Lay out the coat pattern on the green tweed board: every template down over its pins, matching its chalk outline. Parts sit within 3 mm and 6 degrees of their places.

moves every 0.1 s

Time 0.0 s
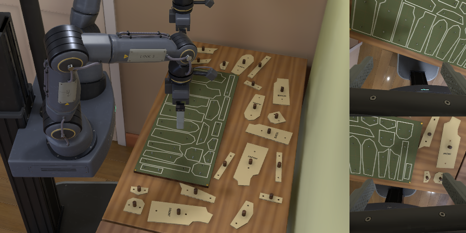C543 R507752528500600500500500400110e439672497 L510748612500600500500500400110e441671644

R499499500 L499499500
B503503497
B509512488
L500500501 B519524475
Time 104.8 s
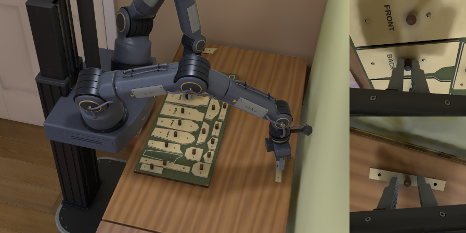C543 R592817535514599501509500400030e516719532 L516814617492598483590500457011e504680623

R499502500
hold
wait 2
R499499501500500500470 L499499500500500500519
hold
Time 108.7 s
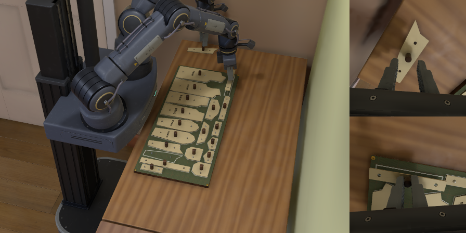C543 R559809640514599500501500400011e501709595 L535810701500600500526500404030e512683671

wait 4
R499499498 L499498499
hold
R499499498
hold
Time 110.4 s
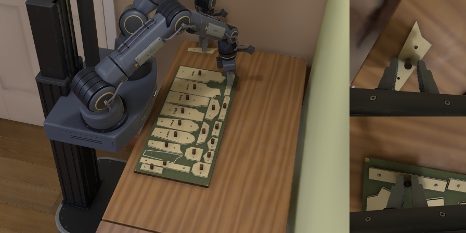C543 R559815639514599500501500400011e502712596 L535817701500600500526500404030e517687674

Le502502502
hold
L499499500
hold
R499500499500500500519 L499499499500500500470
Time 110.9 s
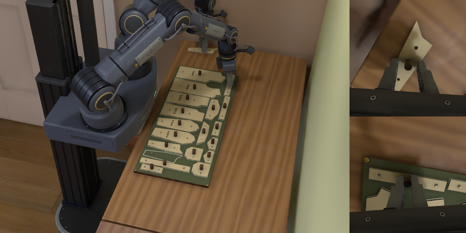C543 R559815639514599500501500400011e502712596 L535818701500600500526500404030e517687674

L499499499
hold
hold
hold
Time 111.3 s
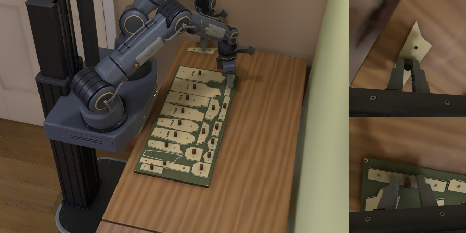C543 R559815639514599500501500400030e502712596 L535818701500600500526500404011e517687674

hold
L499498499
R498494500 L499493499
R498489499 L499487499
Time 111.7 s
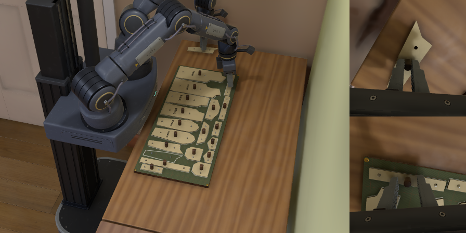C543 R559814639514599500501500400030e502712596 L535816701500600500526500404011e517687674

R497481495 L498478495
R496478489 L496473488500501500500
R493477479 L492474475
R489481468500501501540 L489479462500501500500
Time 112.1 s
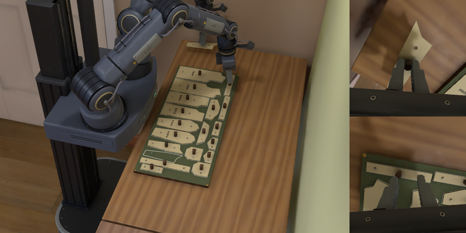C543 R557806633514599500501500400030e500704592 L533806694500600500526500403011e509679668

R485487457500501502540 L486489449500501500500
R483491450500500502540 L483495440500502500500e485488470
R482494446500500501540 L482499436500502500500e488491466
R482494446500500501540 L482499435499502500500e488493464
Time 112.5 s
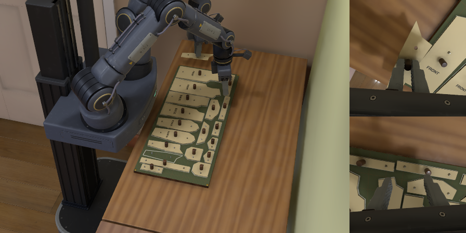C543 R550802613512599500500500400058e497693579 L526805670500600500523500403011e502674656

R482494444500500502540 L481499433499502500500e486494462
R482494445500500502540 L482498434500502500500
R481495445500500502540 L482499434500502500500
R481495446 L482499435499502500500
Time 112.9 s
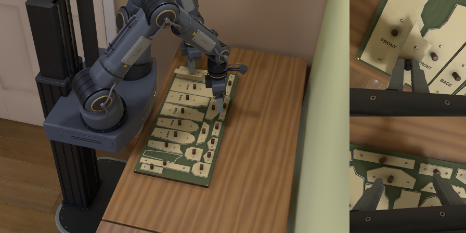C543 R543800590509600501501501400086e492685564 L519805643500600501521501402011e495672638

R482495445499500502500 L481499434499502500500
R482494445 L482499433499502500500
R482494446500500502500 L482499434499502500500
R481494446 L482499433
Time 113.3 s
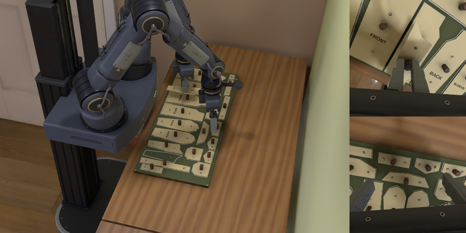C543 R536798567507600501501501400110e486680549 L512804616500600501519501402011e483673620

R482495446499501502500 L482499433499502500500
R482495445499501502500 L482499432e463514466
R482495447 L482499434499502501500e466515470
R481494446500500502500 L482499433499502501500e469517472
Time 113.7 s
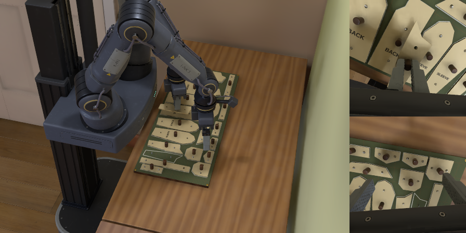C543 R529796545505600500500500400110e478677535 L505804589500600501516501401011e467679606

R482494446 L481499432499502501500e472519474
R482494446499500502500 L482500433499502500500e475521475
R482495447 L482501436499502500500e480522476
R483494447499500501500 L483502438499502500500e484523476
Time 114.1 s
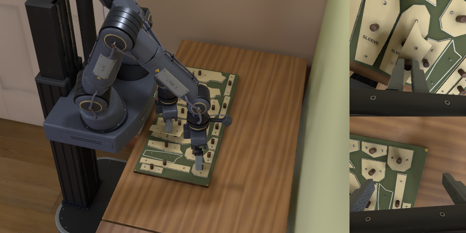C543 R521794522503600500500500400110e469676525 L498805562501600501514501401011e456687595

R483495449500500502500 L485504446499502501500e489523479
R484495453 L488506457e493521482
R486495460 L492506470499501500500
R489496471499500501500 L495505483499501500500
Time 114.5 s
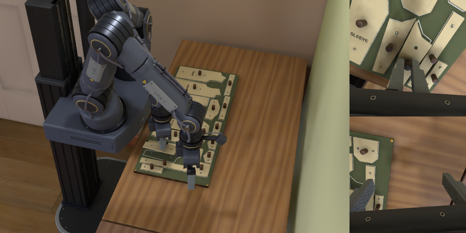C543 R515792503501600501500501400110e463677519 L494807545500600501512501401011e452696587

R494497483 L498503494
R497498492 L500502499
hold
hold
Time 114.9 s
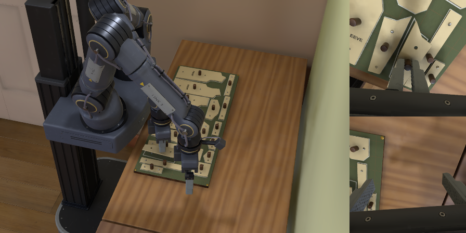C543 R514792500500600500500500400110e462677518 L493808544500600500512500401011e453697586

L499499501
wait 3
R500499502 L500499502
R500499503 L500499503
R500499503
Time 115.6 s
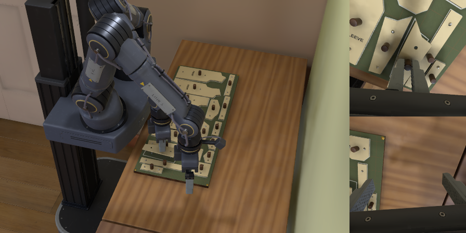C543 R514792500500600500500500400110e462677518 L494808544500600500512500401011e452697586

hold
hold
L500503501
L500506501
L500509501
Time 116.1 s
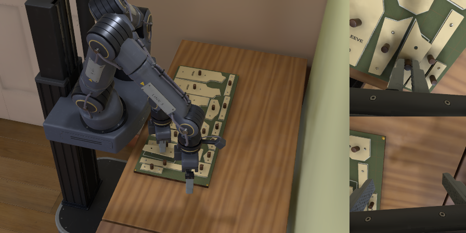C543 R514792500500600500500500400110e462677518 L494809545500600500512500401011e453698586

L499510501
L499510501
L499509501
L500507501
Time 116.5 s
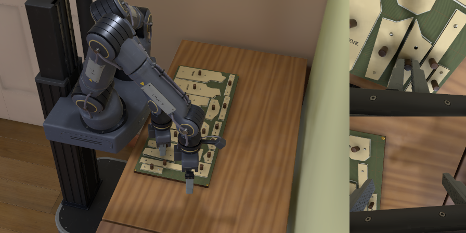C543 R514792500500600500500500400110e462677518 L494814544500600500512500401011e454700584

L500504501
hold
L499500501
hold
hold
L499500501500500500519
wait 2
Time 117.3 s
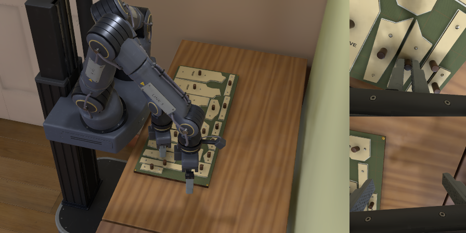C543 R514792500500600500500500400110e462677518 L494815544500600500512500401011e454700583

hold
hold
hold
L500496501
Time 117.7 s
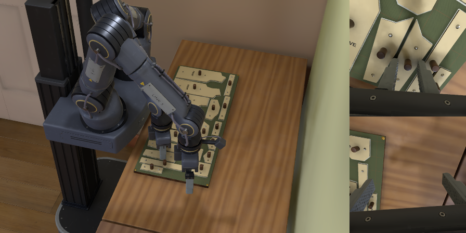C543 R514792500500600500500500400110e462677518 L494815544500600500512500401030e454701583

L500492501
L501483503
L504474507
L510463513
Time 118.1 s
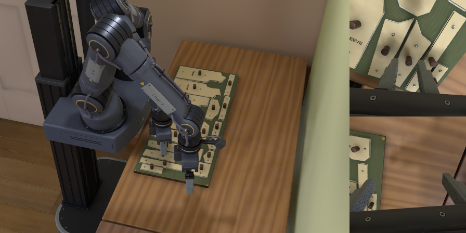C543 R514792500500600500500500400110e462677518 L494809545500600500512500401030e454697586

L517456522e501474524
L523453530500500500540
L527454535500500500540
L527458535500500500540
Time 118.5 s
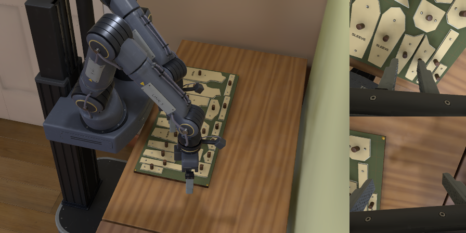C543 R514792500500600500500500400110e462677518 L503790556500600500512500401032e456685598

L523466530500500500540
L516476521501500500540
L509486512501500499540
L504494506500500499535
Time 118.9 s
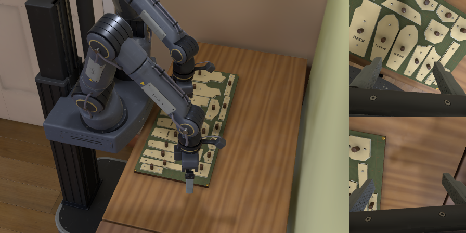C543 R514792500500600500500500400110e462677518 L511780565500600500512500401089e459679606

hold
hold
hold
hold
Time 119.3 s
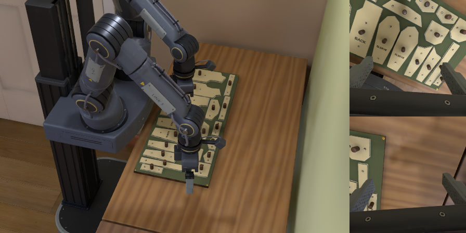C543 R514792500500600500500500400110e462677518 L511779566500600500512500401110e459678607

hold
hold
hold
hold
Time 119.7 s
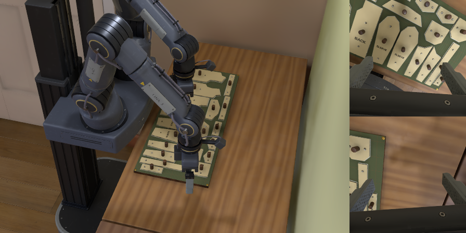C543 R514792500500600500500500400110e462677518 L511779566500600500512500401110e459678607

hold
hold
hold
hold
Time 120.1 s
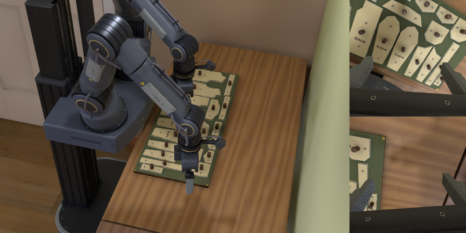C543 R514792500500600500500500400110e462677518 L511779566500600500512500401110e459678607

done
